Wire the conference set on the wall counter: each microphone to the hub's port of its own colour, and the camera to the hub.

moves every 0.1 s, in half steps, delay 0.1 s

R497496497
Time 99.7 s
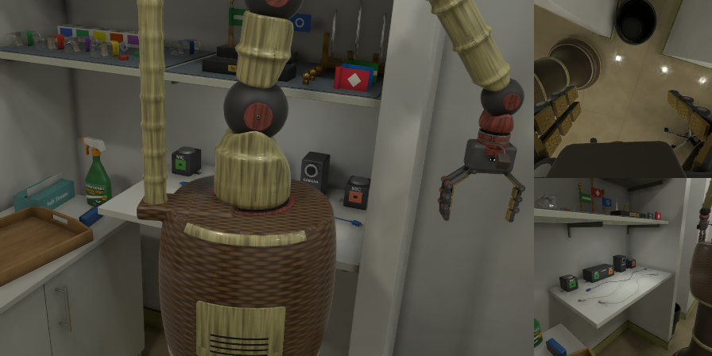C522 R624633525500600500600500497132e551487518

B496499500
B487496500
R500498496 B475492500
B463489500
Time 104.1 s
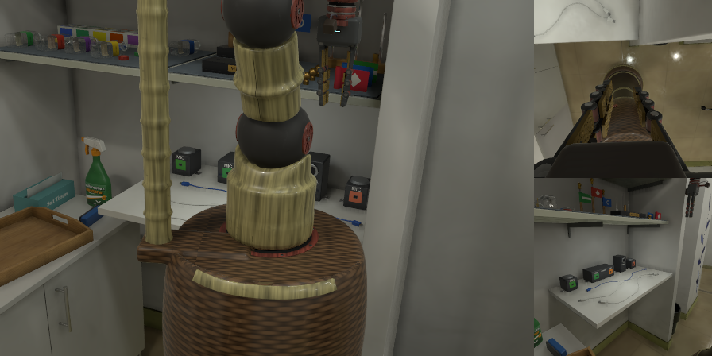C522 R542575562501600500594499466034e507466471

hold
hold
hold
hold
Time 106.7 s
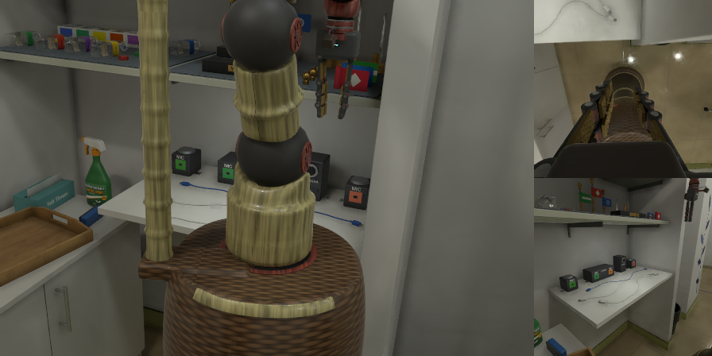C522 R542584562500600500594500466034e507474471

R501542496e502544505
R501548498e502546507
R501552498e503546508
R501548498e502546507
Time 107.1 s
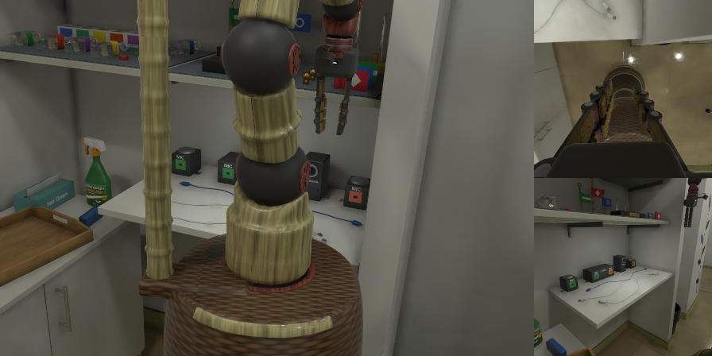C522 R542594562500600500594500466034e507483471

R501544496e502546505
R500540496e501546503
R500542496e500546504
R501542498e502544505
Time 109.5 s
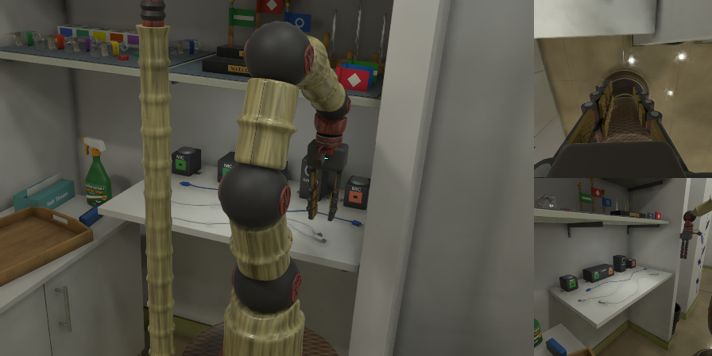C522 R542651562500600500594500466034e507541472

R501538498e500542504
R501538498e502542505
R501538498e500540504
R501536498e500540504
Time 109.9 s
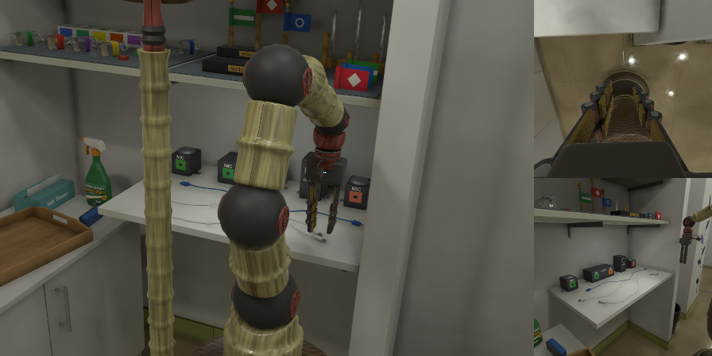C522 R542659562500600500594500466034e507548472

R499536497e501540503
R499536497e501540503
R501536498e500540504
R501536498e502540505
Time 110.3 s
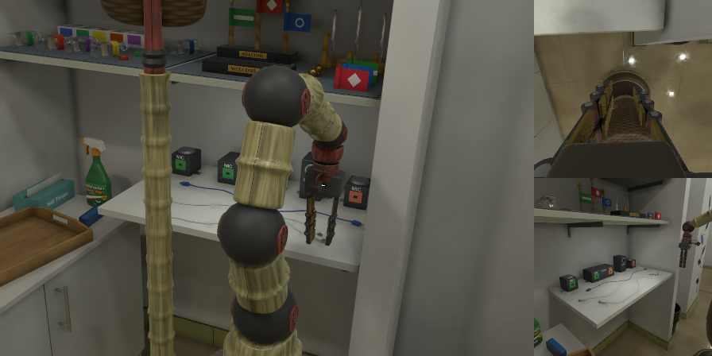C522 R542667562500600500594500466034e507557472

R501536496e500540504
R501532496e501538503
R501526498e501536503
R500520500e500534500
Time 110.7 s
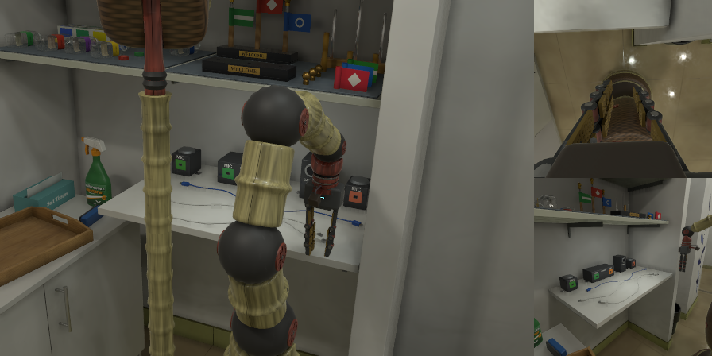C522 R542675562500600500594500466034e507565471

R501514498e501524503
R501506498e501512503
R501500498
hold
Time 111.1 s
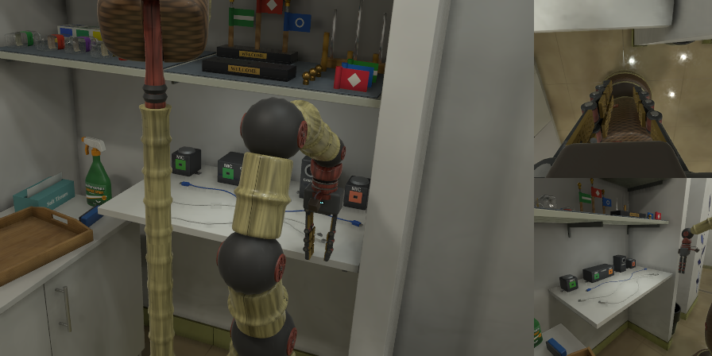C522 R542678562500600500594500466034e507570471

hold
R509500516499514502500
R517500539500530500500
R527502559500544500500
R531502570503552499500
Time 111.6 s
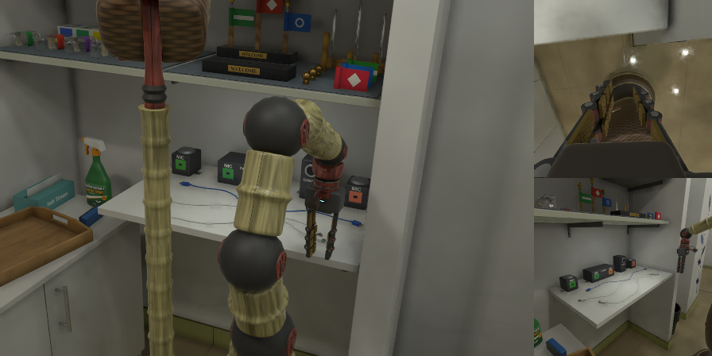C522 R544678568500600500588500453034e510570479

R532504574503554497500
R532502574503554497500
R532502574504556495500
R534504573504556495500
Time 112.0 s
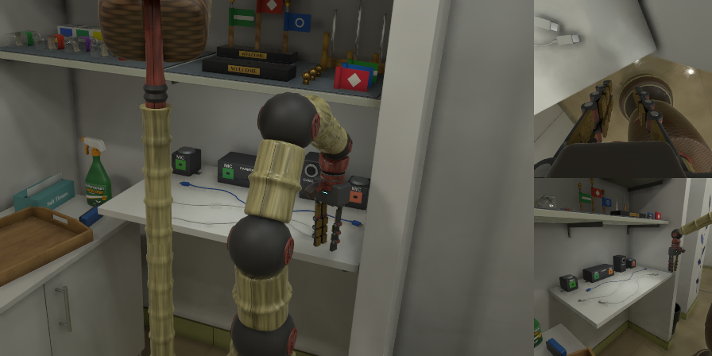C522 R550679582502600500566499425034e514572490

R532506574504556495500
R532506574504556495500
R532506574503554497500
R532506574501554496500
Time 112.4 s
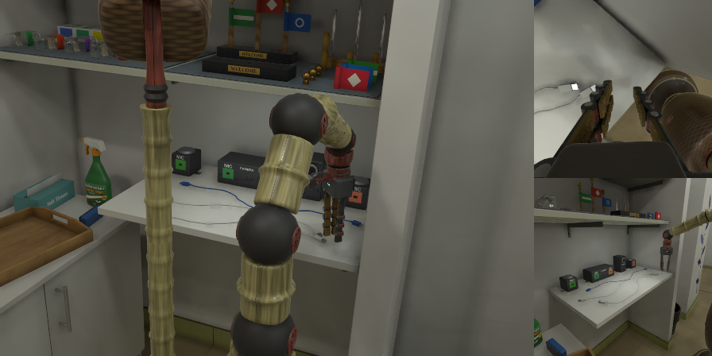C522 R558681601505600500525499403034e521577510

R532508574502554494500
R530510573502554494500
R531512571502554494500
R531512571501554496500
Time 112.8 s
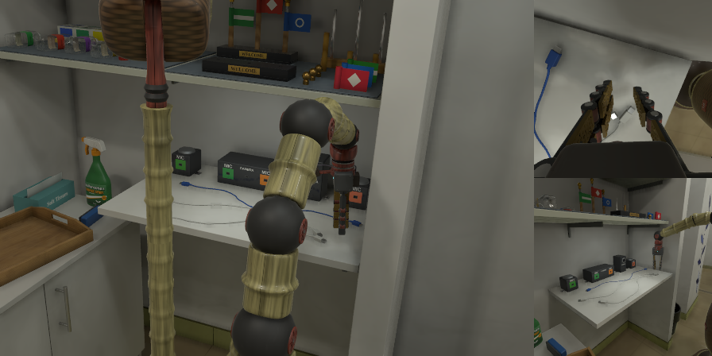C522 R564684615508600498490499401034e525582522

R531514571500554496500
R533514572500552496500
R529508571500546496500
R528498566501538496500
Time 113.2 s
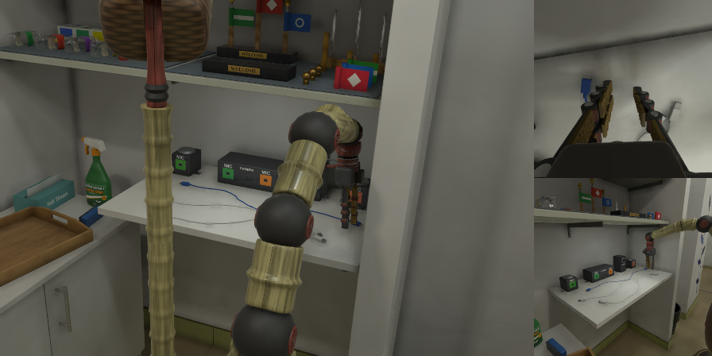C522 R572688633509599492448498415034e532597543

R523488553501522496500
R516486536
R506488517501500498500
hold
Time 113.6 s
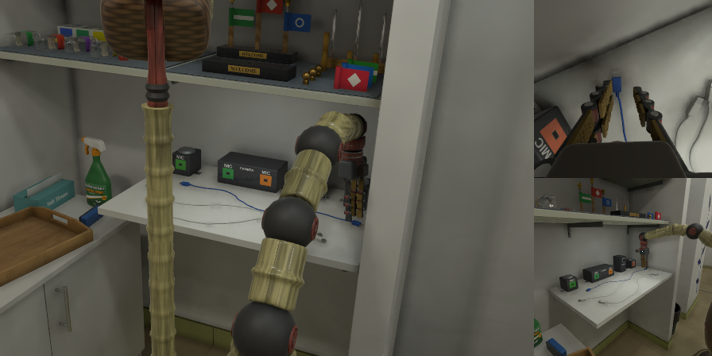C522 R577686644509599491436499423034e535605551

hold
hold
hold
hold
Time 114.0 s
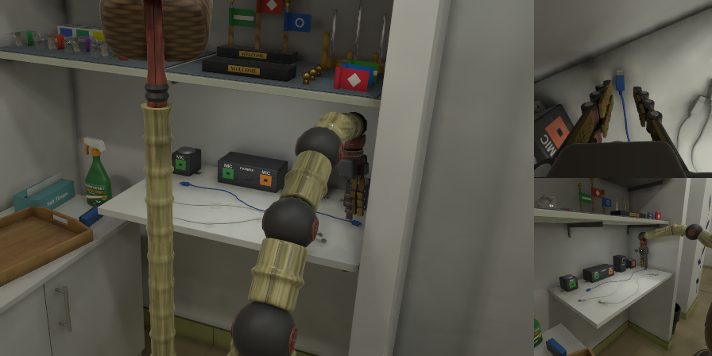C522 R577686644510599491436499423034e535604551

hold
R496494499
hold
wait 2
R500504500500502500491
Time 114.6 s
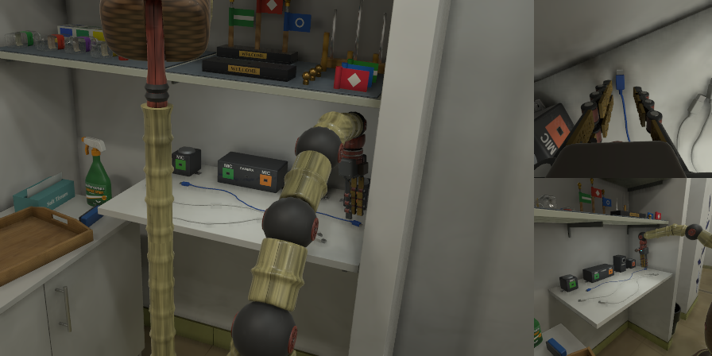C522 R577686644510599491436499423034e535604551

R503512503
R503520503
R500522500499500497500
R497518497
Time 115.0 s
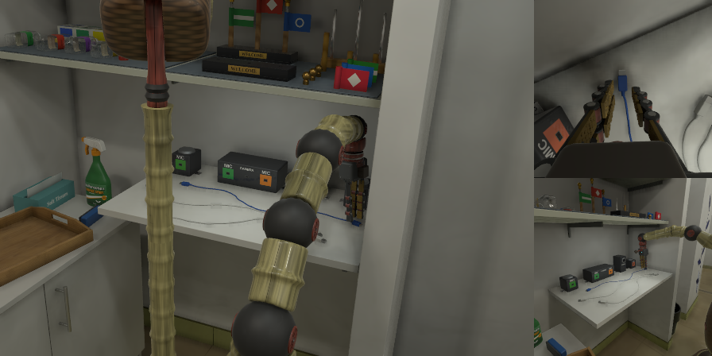C522 R577689645510599491436499423026e536606552

R497510497
R499502497
hold
R499498497500500500475
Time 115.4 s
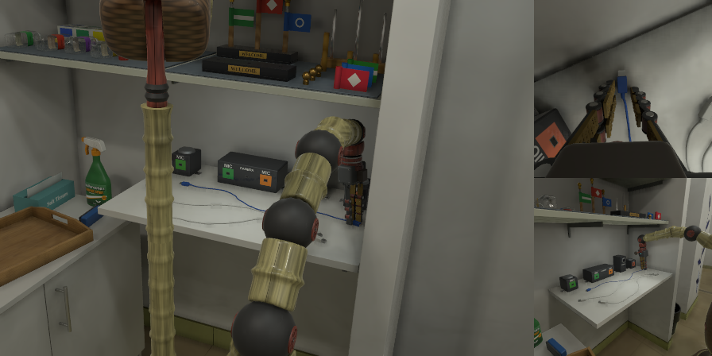C522 R577692645510599491436499423025e535607553

hold
hold
hold
hold
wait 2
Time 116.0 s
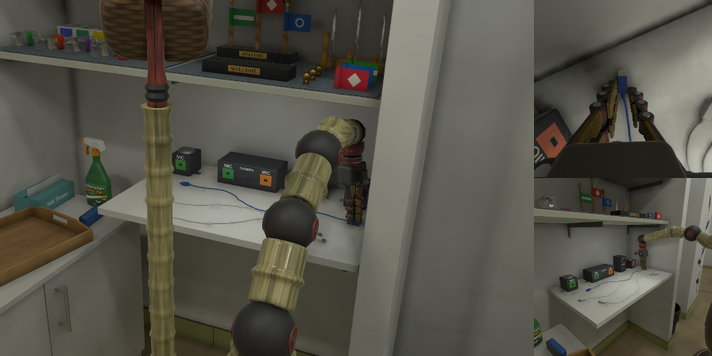C522 R577692645510599490436499423015e535607553

hold
hold
hold
R495484502500496500500
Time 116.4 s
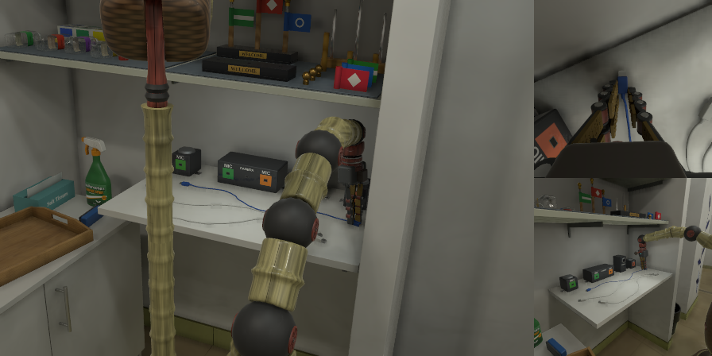C522 R577692645510599490436499423015e535607553

R489472507500486500500
R473470515500464500500
R457478524500442500500
R448484530501430498500
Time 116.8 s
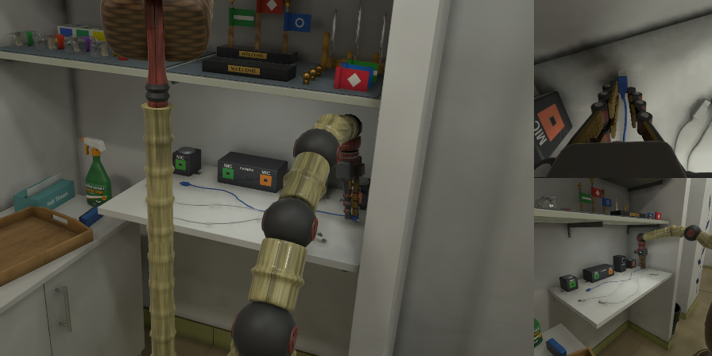C522 R572687649512599493457499410015e532606553

R448490530503428499500
R447494527502428501500
R447494527499428502500
R449494528499428502500
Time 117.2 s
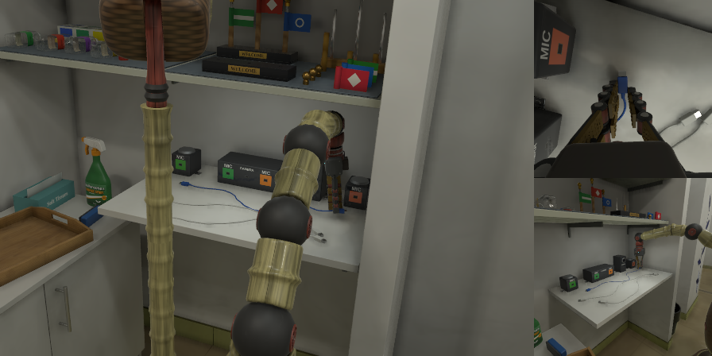C522 R561686655514599501510499400015e527604553

R452494531502428501500
R453492534502428501500
R453490534500428500500
R458490538500428500500
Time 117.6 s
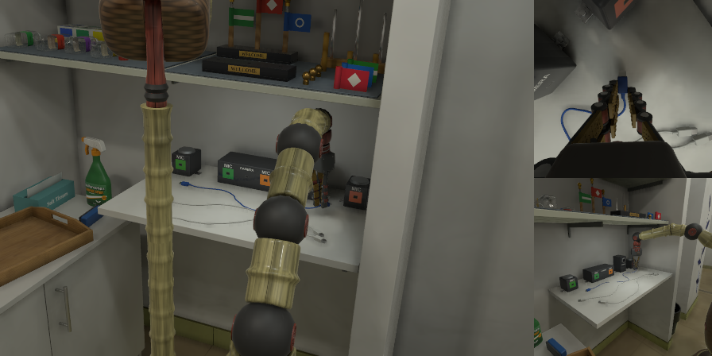C522 R552686662512599507554499416015e524604553

R461488541502428501500
R466488539501432503500
R471486538501440503500
R476488536502460501500
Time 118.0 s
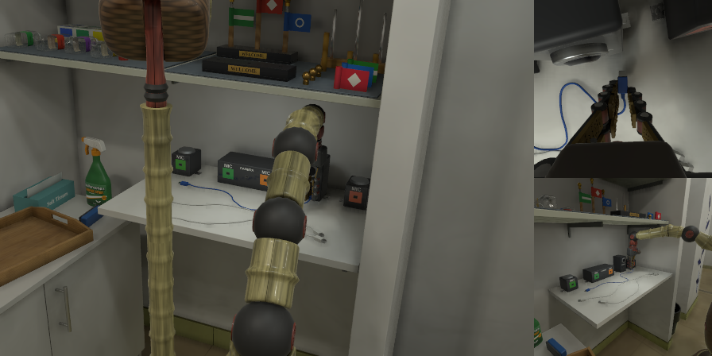C522 R543683672506599512591500458015e522609559

R480492531502480501500
R487494517500492500500
hold
R501496496
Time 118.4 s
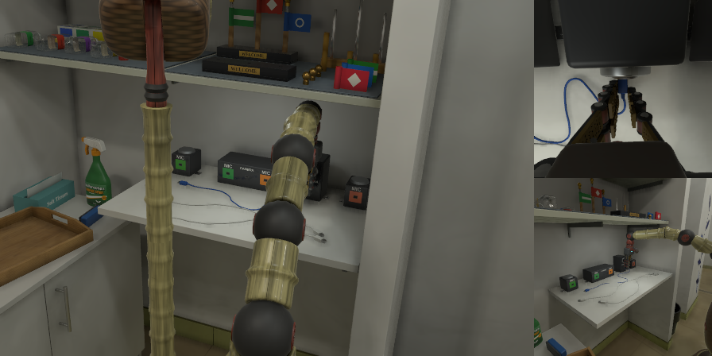C522 R540683677505599513594500467015e521613563

hold
hold
hold
R501498496
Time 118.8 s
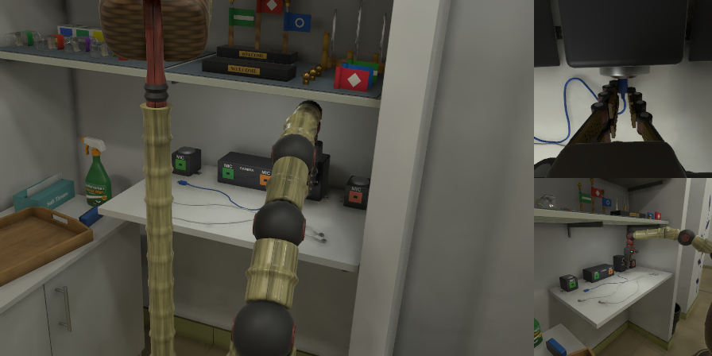C522 R541683677504599513594500467015e521613563

R501498496
R501498496
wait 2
R504494500500498500500
R506494500
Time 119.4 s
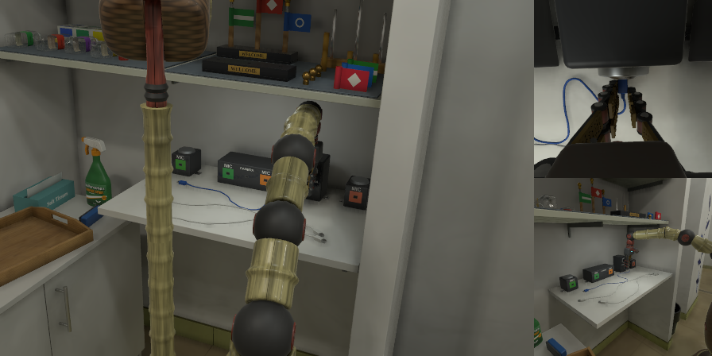C522 R541683676505599513594500467015e521613563

R506494502500498500500
R505494504
R504494506
R503498508
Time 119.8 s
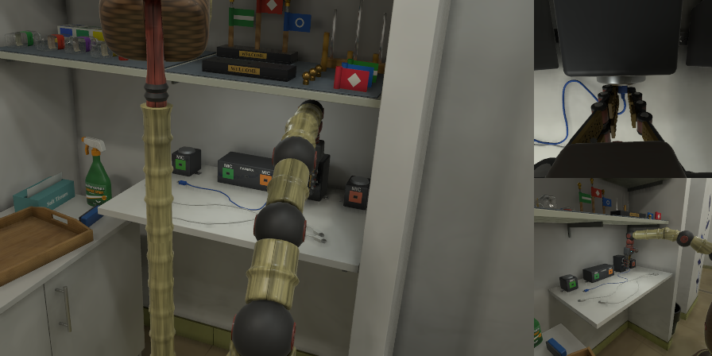C522 R542682678504599513595500468015e522615564

R503498508
R503498508
R507498511
R506498513
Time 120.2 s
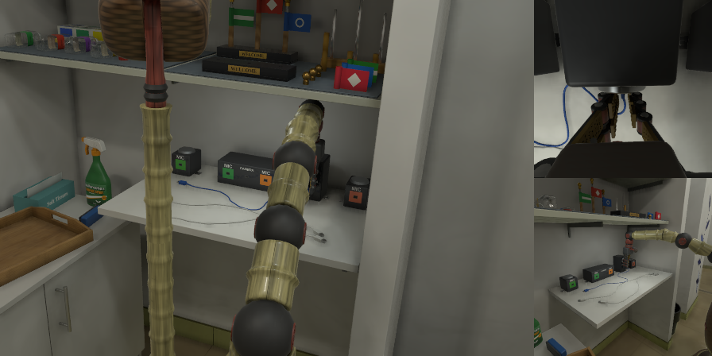C522 R543682680504599512595500468015e523620568

hold
hold
R501498498
R500498496
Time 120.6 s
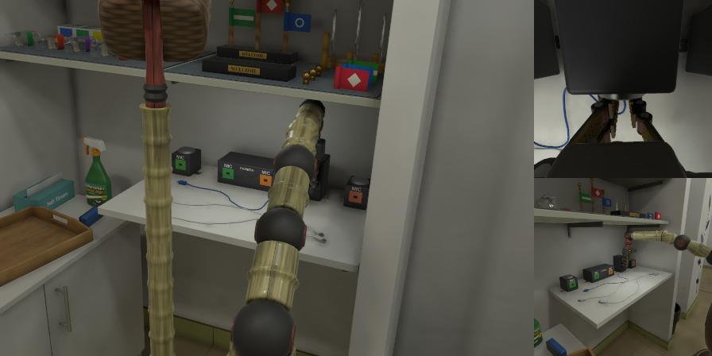C522 R543682680504599512595500468015e523621569

R500498494
hold
hold
R500498496500500500510
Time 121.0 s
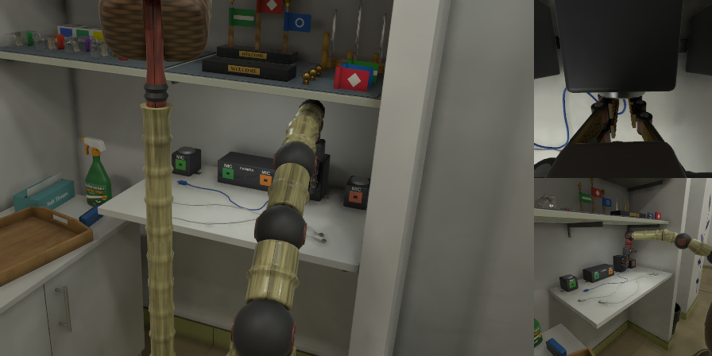C522 R543682680504599513595500468015e523619567

hold
hold
hold
R500496496
hold
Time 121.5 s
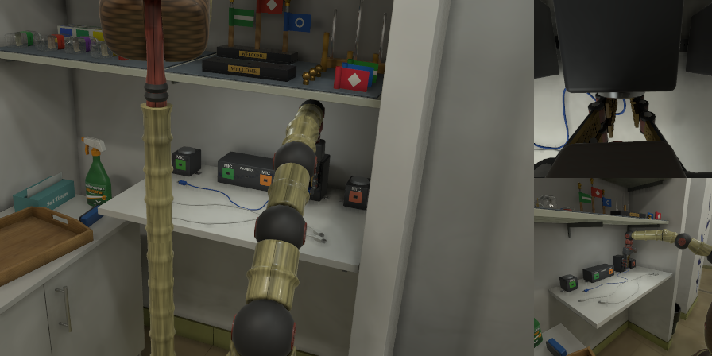C522 R543683680504599513595500468025e523619567

R498494493502500501509
R495484485
R490470477500502500500
R470466478500518500500
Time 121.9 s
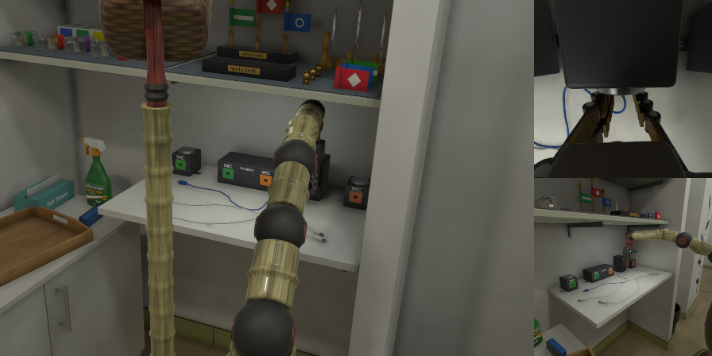C522 R542681679504599513595500468034e522615564

R450478485498536499500
R435490497498550499500
R431500502497558501500
R433506492499562502500
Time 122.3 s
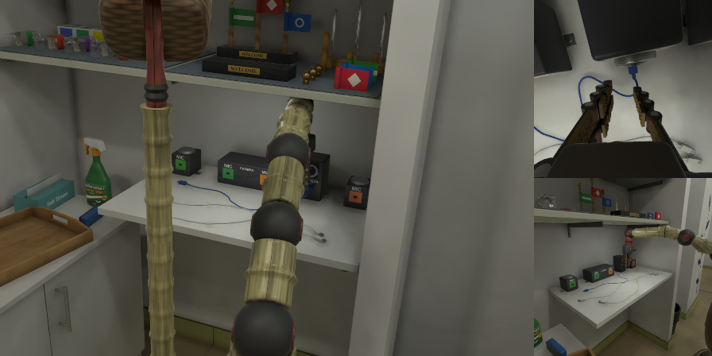C522 R533677677507599511585500447034e517613564

R439512475499562502500
R454512453499560502500
R472514438499560502500
R494514431499560502500
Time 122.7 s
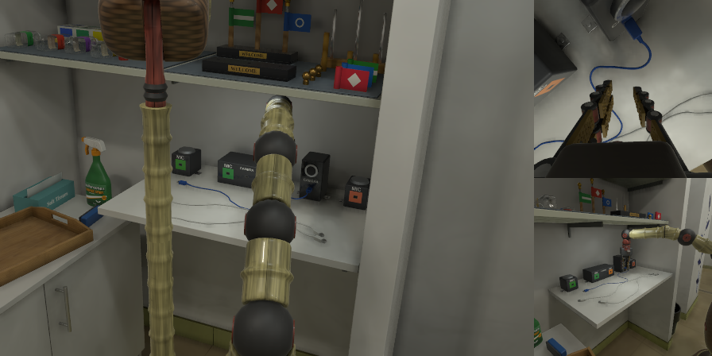C522 R520680673511599506553500415034e510610562

R511514431499562502500
R522512431499562502500
R528510431499562502500
R535506434499562502500
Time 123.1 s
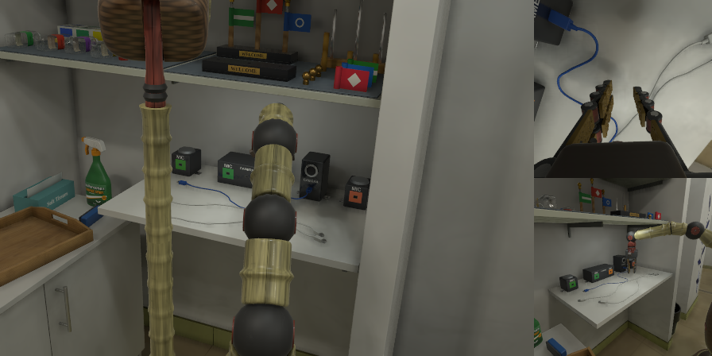C522 R521684658512599501510500400034e509601552

R539502436497564501500
R542498439499564502500
R544498440499564502500
R548498441499562502500
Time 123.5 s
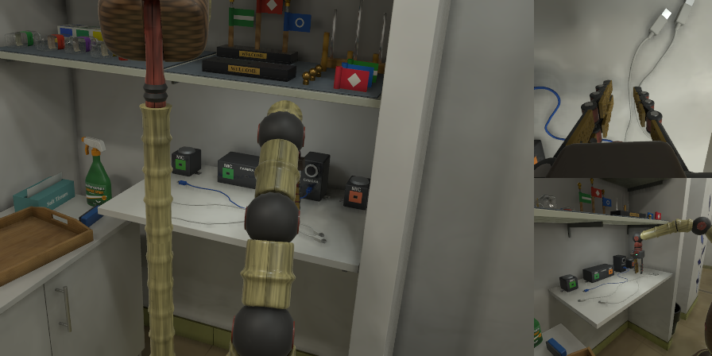C522 R528685645510599496463500407034e513594544

R549500444499562502500
R550500446500558500500
R547500449500550500500
R542500456500530500500
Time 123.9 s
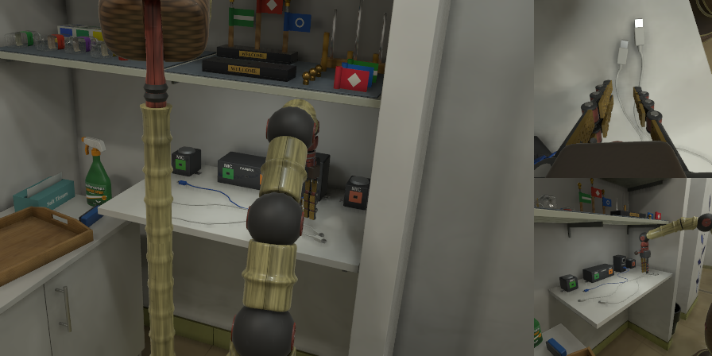C522 R539686633506600493426500433034e518589537

R535500464500512500500
R519498479
hold
hold
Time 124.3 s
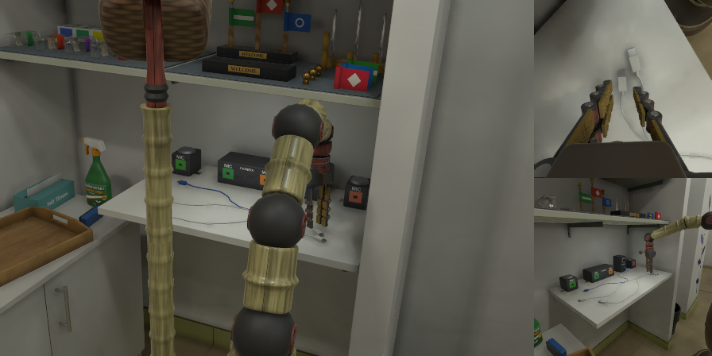C522 R546686626504600492417499445034e521587532

hold
R501496498
hold
R501494498
R501494498
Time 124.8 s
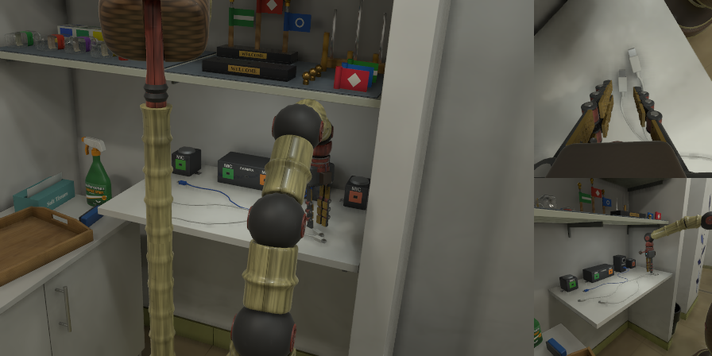C522 R546686626505600492417499444034e521587532

hold
hold
R498502499500502500491
R498510499500504500500
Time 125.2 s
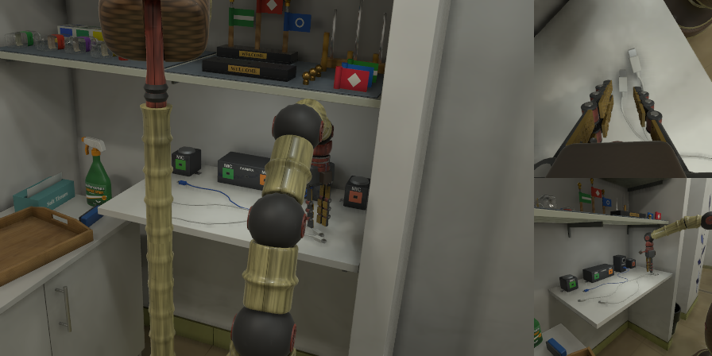C522 R546686626505600492417499445034e521587532

R498518499
R498518499
R501514498
R501510498
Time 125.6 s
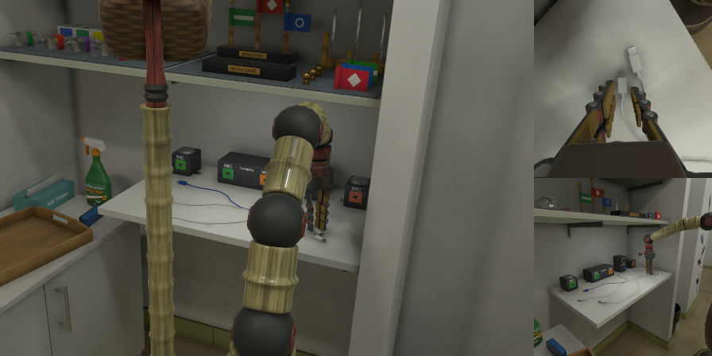C522 R546690626505600492416499446025e521588533

hold
hold
R499496497500500500475
hold
hold
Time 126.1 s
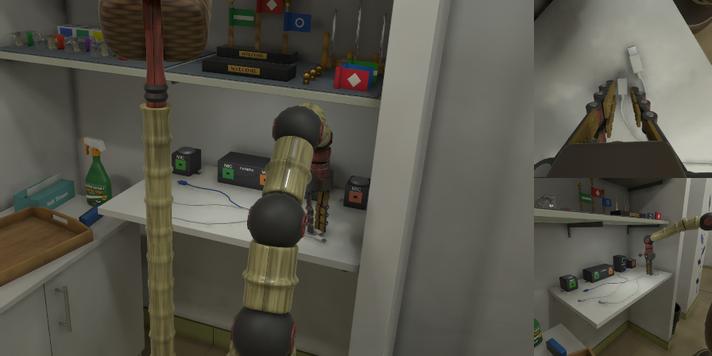C522 R546691626505600492416499446025e521588534

hold
hold
hold
hold
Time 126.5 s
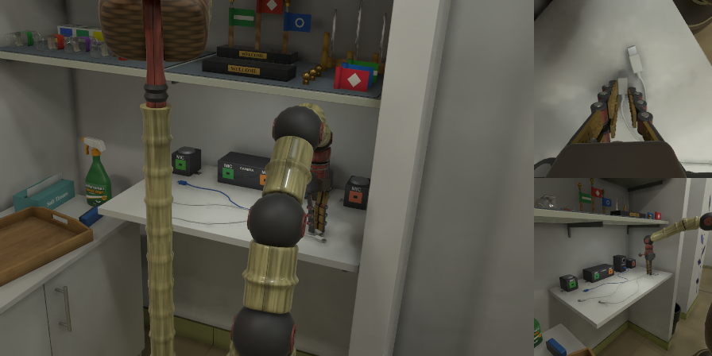C522 R546691626505600492416499446015e521588534

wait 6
R499498497
hold
hold
R502484501500496500500
R503472508500488500500
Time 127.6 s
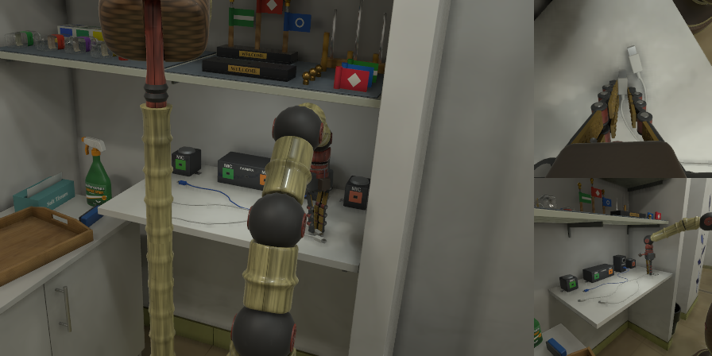C522 R546691626505600492416499446015e521588534

R510470523500464500500
R518482537500440500500
R521490546502428501500
R523496547502426501500
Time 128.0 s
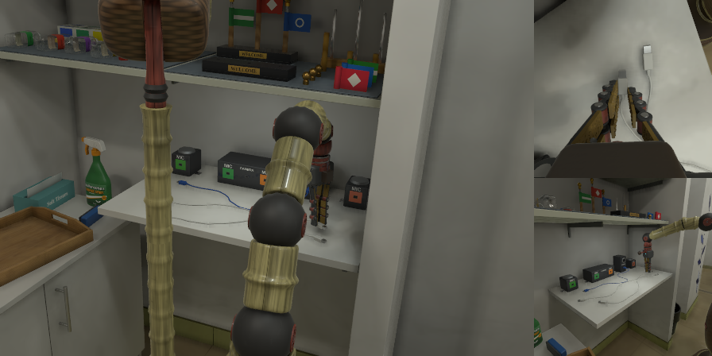C522 R548687632507600493438499422015e522591538

R526498544502426501500
R529500543502426501500
R529500543502426501500
R529500541503426499500
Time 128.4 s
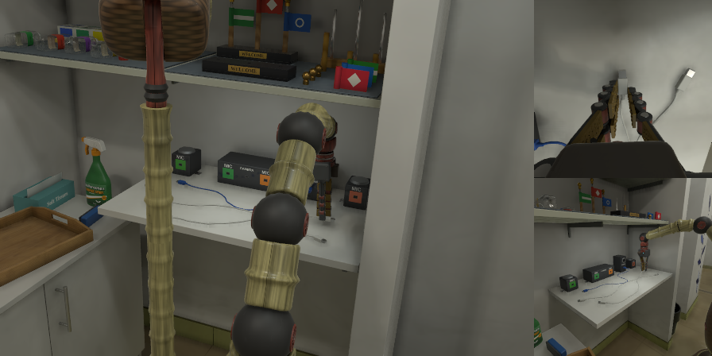C522 R553687641508600497481499402015e524594543

R534498541503424499500
R535496537500424500500
R539494534500426500500
R540490535502426501500
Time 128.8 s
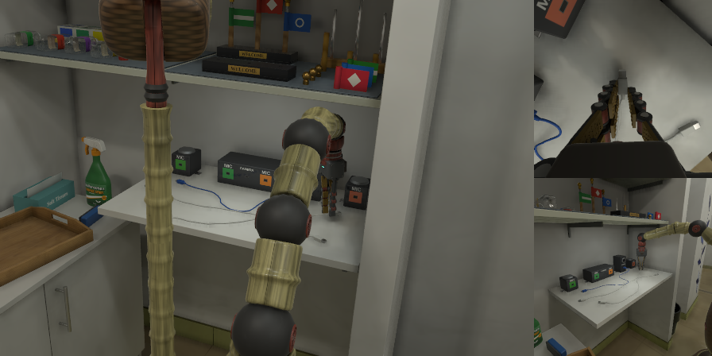C522 R561687651507600502543499410015e529601550

R542486531502426501500
R541482526503428499500
R541482522503432499500
R539480521502440501500
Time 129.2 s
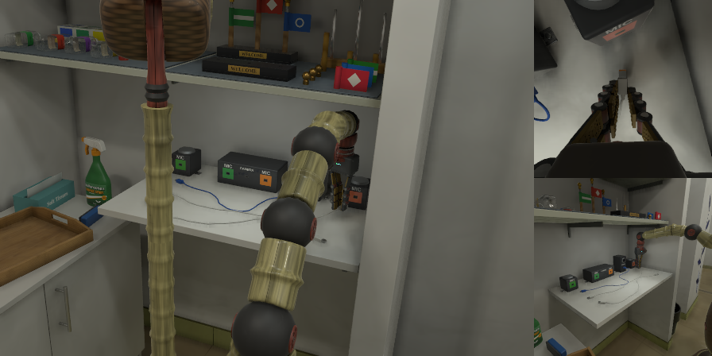C522 R571685658504600507583500444015e535607554

R536484518500460500500
R533486515501480498500
R519490507
hold
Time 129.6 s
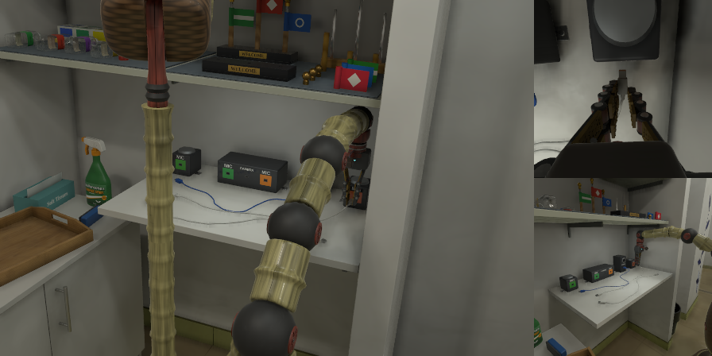C522 R579682662502600508595500467015e539613558

hold
R497496497500500500500
hold
hold
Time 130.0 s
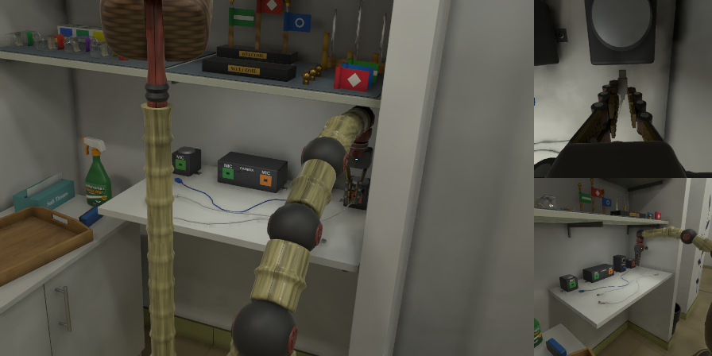C522 R579682662503600508595500467015e539612558

hold
hold
R495496496
R495496496
hold
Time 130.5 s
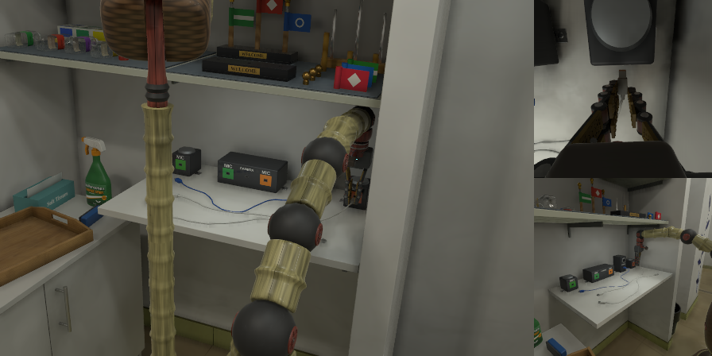C522 R579682662502600508595500467015e539612558

hold
R502496505
R507496511500498500500
R507498511
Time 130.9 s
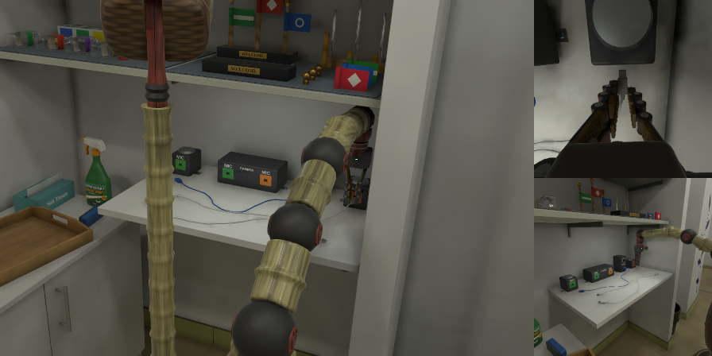C522 R579682663503600508595500467015e540615560

R503498508
R502494507
R501496509
R501496509
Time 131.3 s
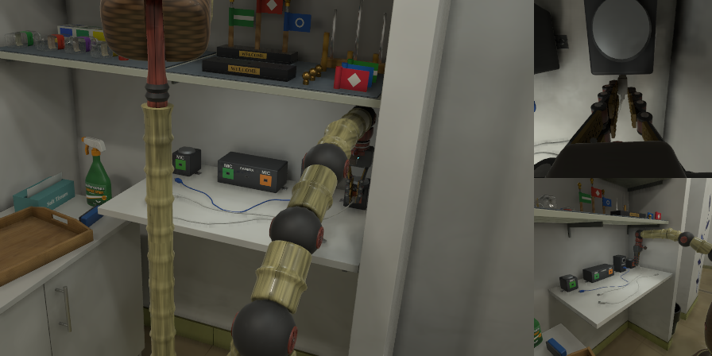C522 R580682666502600507595500468015e541619562

R501496509
R502496511
R504496512
hold
